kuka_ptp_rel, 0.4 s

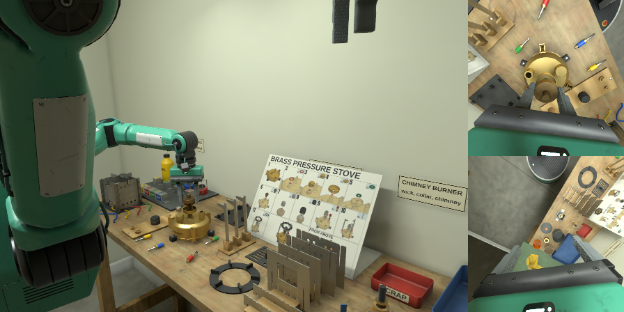R joints 2 147 6 66 -37 115 -149, 402 -532 602, 0 0 -100, 65 76 0, 110. L joints 101 48 -97 115 -83 87 -62, 517 199 131, 0 0 -100, -78 63 0, 44. Torso joints 602. Base. Camera 36 -802 548, 55 80 -23, 82 -57 -4

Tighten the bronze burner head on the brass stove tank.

R: PTP_REL {A1 0.11, A2 -0.02, A3 -0.02, A4 0.15, A5 -0.01, A6 -0.05, A7 0.06}
L: PTP_REL {A1 -0.81, A2 0.06, A3 0.92, A4 0.08, A5 -0.31, A6 0.65, A7 -51.42}
L: GRIP(34.5)
